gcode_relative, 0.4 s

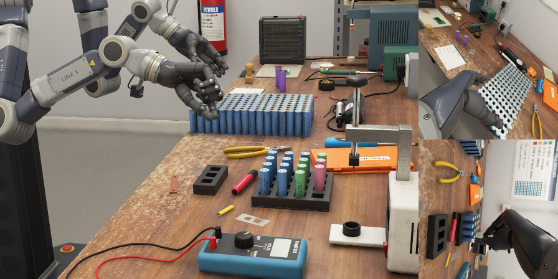R 590 -344 149, 59 -55 -60, 75 65 14, 0, tips 14 40 125, 17 51 125, 6 44 72, -10 41 64, -22 39 58. L 473 100 154, 55 -59 -59, -50 -80 33, 96, tips 15 12 123, 21 -106 124, 4 -106 125, -13 -107 122, -28 -104 102. Camera 890 -1488 495, -25 91 -32, 97 25 -4

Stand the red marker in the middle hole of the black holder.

T1 G91 G1 X7.0 Y-8.7 Z5.7 A8.3 B3.2 C-3.7 S15.0
T1 M100 (thumb) 0.0 -18.8 0.6
T1 M100 (index) -2.1 21.8 1.1
T1 M100 (middle) 0.0 0.1 2.3
T1 M100 (ring) -0.3 -0.4 1.8
T1 M100 (little) -0.2 0.0 1.6
